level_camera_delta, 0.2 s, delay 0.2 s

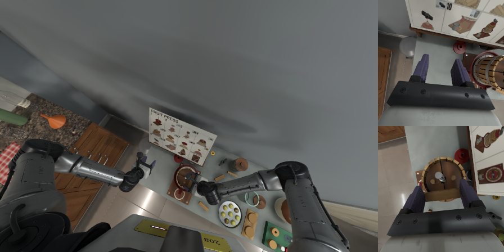R 9 788 -32, -55 79 26, 42 0 91, 75. L -238 782 75, 25 77 59, 92 0 -40, 50. Base. Head 11 69. Camera 1023, 0 93 36, 100 0 0

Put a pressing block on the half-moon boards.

R491504506500500500490 L500500500 B500500500
